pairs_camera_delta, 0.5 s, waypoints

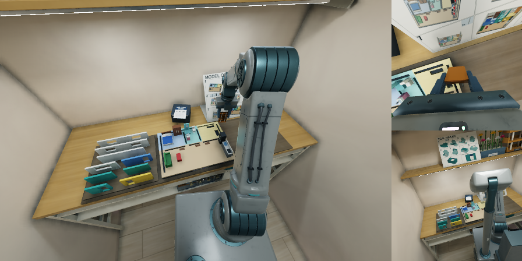R 166 -90 780, 0 64 77, 100 -4 3, 48. Base. Camera 645, 0 -65 -76

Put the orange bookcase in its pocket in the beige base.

position x=-72 y=+22 z=+0 rotation rx=-0.3 ry=-8.2 rz=-9.2 grip=-8 | base forward=+0 left=+0 turn_left=+0.0
